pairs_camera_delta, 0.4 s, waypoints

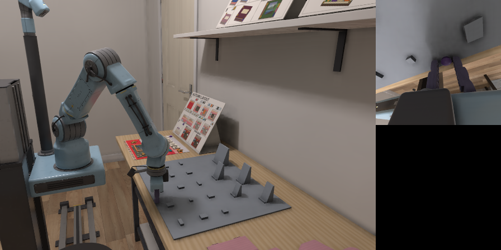R -114 258 981, -1 96 27, 13 27 -95, 27. Base. Camera 541, 0 -96 -28

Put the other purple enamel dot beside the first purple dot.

position x=+0 y=+2 z=-2 rotation rx=-0.1 ry=+0.0 rz=+0.0 grip=-17
